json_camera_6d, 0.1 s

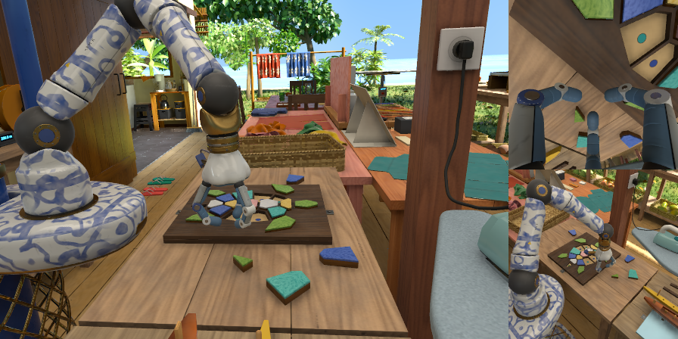R -45 106 698, 8 96 28, 99 -11 12, 37, tips 0 -26 133, 23 13 133, -23 13 133. Base. Camera 348, -4 -96 -28
{"arm": {"position": [-0.045, 0.106, 0.698], "rotation": [-0.149, -0.263, 0.953, 0.986, -0.115, 0.123], "gripper": 0.037, "thumb": [0.000, -0.026, 0.133], "index": [0.023, 0.013, 0.133], "middle": [-0.023, 0.013, 0.133]}, "base": [0.000, 0.000, 0.000]}

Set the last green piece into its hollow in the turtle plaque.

{"arm": {"position": [-0.028, 0.128, 0.645], "rotation": [-0.236, -0.256, 0.938, 0.970, -0.116, 0.212], "gripper": 0.037, "thumb": [0.000, -0.026, 0.133], "index": [0.022, 0.013, 0.132], "middle": [-0.023, 0.013, 0.132]}, "base": [0.000, 0.000, 0.000]}
